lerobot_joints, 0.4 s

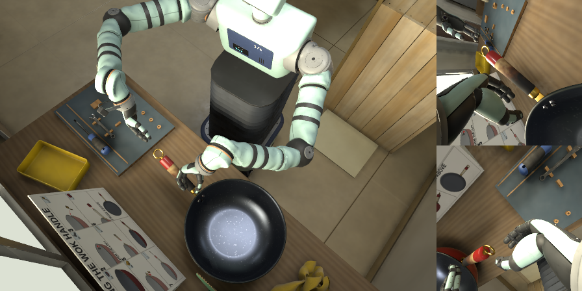R joints 92 59 -58 86 -97 87 -62, 620 -92 179, 13 93 -34, -5 -34 -94, 28, tips 13 19 105, 18 59 106, 4 59 105. L joints 80 39 -32 85 92 -101 -18, 670 116 143, 46 28 -84, -12 96 25, 26, tips 12 -20 105, 18 -59 105, 3 -59 105. Torso joints 130. Base. Camera 905 305 1070, -39 -20 -90, -55 83 6
{"right_j1.pos": 91.7, "right_j2.pos": 59.3, "right_j3.pos": -57.7, "right_j4.pos": 85.6, "right_j5.pos": -96.7, "right_j6.pos": 86.9, "right_j7.pos": -62.4, "right_grip.pos": 35, "right_thumb_x.pos": 12.9, "right_thumb_y.pos": 18.6, "right_thumb_z.pos": 104.5, "right_index_x.pos": 17.7, "right_index_y.pos": 59.1, "right_index_z.pos": 105.6, "right_middle_x.pos": 3.5, "right_middle_y.pos": 59.3, "right_middle_z.pos": 105.4, "left_j1.pos": 80.1, "left_j2.pos": 39.0, "left_j3.pos": -32.1, "left_j4.pos": 84.5, "left_j5.pos": 92.0, "left_j6.pos": -100.6, "left_j7.pos": -17.5, "left_grip.pos": 32, "left_thumb_x.pos": 12.5, "left_thumb_y.pos": -20.1, "left_thumb_z.pos": 104.6, "left_index_x.pos": 17.8, "left_index_y.pos": -58.5, "left_index_z.pos": 105.5, "left_middle_x.pos": 3.5, "left_middle_y.pos": -58.6, "left_middle_z.pos": 105.4, "t1.pos": 129.6, "forward.pos": 0.0, "left.pos": 0.0, "turn_left.pos": 0.0}

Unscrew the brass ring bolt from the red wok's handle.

{"right_j1.pos": 91.6, "right_j2.pos": 58.1, "right_j3.pos": -58.2, "right_j4.pos": 84.3, "right_j5.pos": -96.8, "right_j6.pos": 86.7, "right_j7.pos": -63.3, "right_grip.pos": 17, "right_thumb_x.pos": 13.3, "right_thumb_y.pos": 29.9, "right_thumb_z.pos": 102.6, "right_index_x.pos": 17.7, "right_index_y.pos": 49.4, "right_index_z.pos": 104.1, "right_middle_x.pos": 3.5, "right_middle_y.pos": 51.9, "right_middle_z.pos": 104.4, "left_j1.pos": 79.7, "left_j2.pos": 39.0, "left_j3.pos": -32.3, "left_j4.pos": 84.0, "left_j5.pos": 91.4, "left_j6.pos": -100.2, "left_j7.pos": -18.4, "left_grip.pos": 33, "left_thumb_x.pos": 12.6, "left_thumb_y.pos": -19.6, "left_thumb_z.pos": 104.5, "left_index_x.pos": 17.7, "left_index_y.pos": -58.4, "left_index_z.pos": 105.2, "left_middle_x.pos": 3.5, "left_middle_y.pos": -58.8, "left_middle_z.pos": 105.2, "t1.pos": 129.6, "forward.pos": 0.1, "left.pos": 0.0, "turn_left.pos": 0.0}
